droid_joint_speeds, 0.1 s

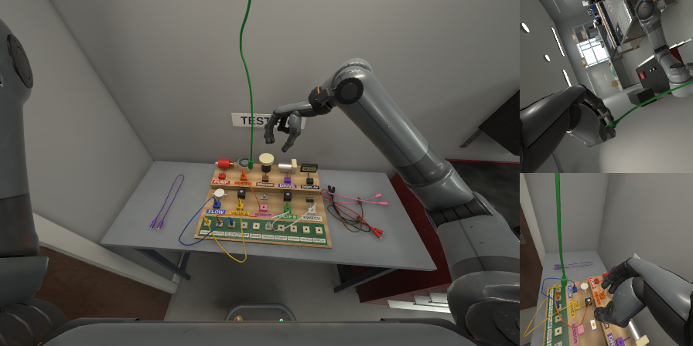R joints 46 48 -23 117 86 -81 24, 518 -51 330, -29 28 -92, 70 72 0, 36, tips 17 20 124, 26 73 125, 6 73 124, -13 40 67. L joints 107 45 -16 77 114 -81 -76, 479 -13 829, 67 -65 -35, 70 72 -1, 6, tips 16 -33 124, 24 -57 125, 6 -56 125, -14 -43 56. Torso joints 751. Base. Head 0 49. Camera 129 0 643, 66 0 -75, 0 -100 0

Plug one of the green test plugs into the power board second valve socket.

[-0.03, -0.13, -0.09, 0.17, -0.02, 0.05, 0.33, 0.62, 0.000, 0.000, 0.000, 0.000, 0.000, 0.000, 0.000, 0.000, 0.000, 0.000, 0.000, 0.000, 0.00, -0.01, -0.01, -0.01, 0.00, 0.00, 0.00, 1.00, 0.000, 0.000, 0.000, 0.000, 0.000, 0.000, 0.000, 0.000, 0.000, 0.000, 0.000, 0.000, 0.000, 0.000, 0.000, 0.00, 0.00, 0.00]
